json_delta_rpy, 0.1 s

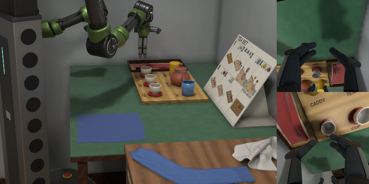R 524 -1 131, 0 0 -100, -67 -74 0, 36, tips 0 -27 146, 12 26 147, -12 25 147. L 370 135 131, 0 0 -100, 67 74 0, 34, tips 0 26 145, 12 -25 146, -12 -25 146. Base. Camera -802 -1716 763, 56 74 -36, 80 -60 2

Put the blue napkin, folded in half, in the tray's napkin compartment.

{"base": {"forward": -4.2, "left": -0.5, "turn_left": -2.9}}
